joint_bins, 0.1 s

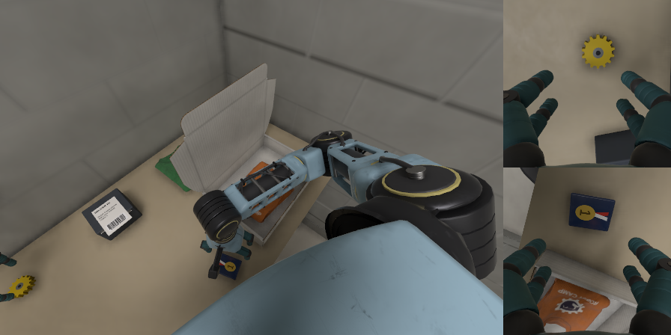R joints 48 35 -84 133 52 -98 47, 259 -67 115, 0 0 -100, 70 71 0, 88, tips 18 -52 131, 19 52 131, -19 52 132, -19 -52 131. L joints 84 60 -109 68 -84 66 5, 509 454 101, -1 0 -100, 100 -4 -1, 72, tips 18 44 131, 19 -44 131, -19 -44 131, -19 44 131. Torso joints 781. Base. Head -34 54. Camera 114 -39 671, 48 -33 -81, -56 -83 0

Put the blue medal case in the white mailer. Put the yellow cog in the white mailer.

125 125 126 125 124 129 133 205 128 128 128 128 128 128 128 128 128 128 128 128 125 124 128 120 130 127 131 166 128 128 128 128 128 128 128 128 128 128 128 128 128 128 128 128 128 128
